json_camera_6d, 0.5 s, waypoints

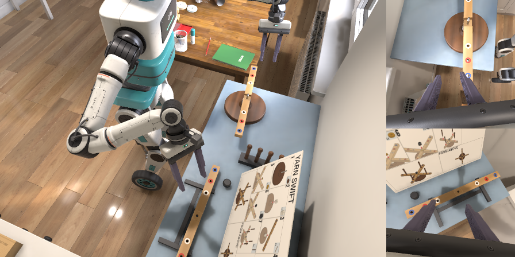R -2 170 910, 22 84 50, -81 44 -38, 76. L 344 -322 1263, -4 84 55, -99 -9 6, 48. Base. Camera 1810, 1 -58 -81
{"right": {"position": [-0.002, 0.170, 0.910], "rotation": [0.537, 0.324, -0.779, -0.814, 0.442, -0.377], "gripper": 0.076}, "left": {"position": [0.344, -0.322, 1.263], "rotation": [-0.096, 0.543, -0.834, -0.995, -0.086, 0.059], "gripper": 0.048}, "base": [0.000, 0.000, 0.000]}

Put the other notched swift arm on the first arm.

{"right": {"position": [-0.001, 0.195, 0.900], "rotation": [0.245, 0.450, -0.858, -0.966, 0.186, -0.178], "gripper": 0.068}, "left": {"position": [0.344, -0.322, 1.264], "rotation": [-0.096, 0.543, -0.834, -0.995, -0.086, 0.059], "gripper": 0.048}, "base": [0.000, 0.000, 0.000]}
